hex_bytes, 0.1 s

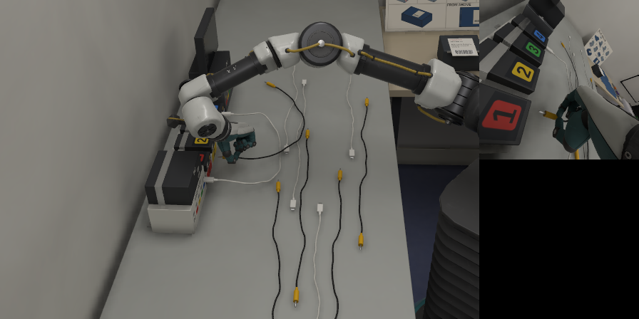R -78 926 1187, 17 98 -5, 44 -3 90, 0, tips 16 36 106, 19 49 108, 6 44 70, -10 41 62, -22 40 56. Base. Camera 1815, -5 62 79, 100 8 0

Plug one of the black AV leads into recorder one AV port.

8327EC7F37FB80E7D1FF3800800800800800800800800800800800800800800800800800800
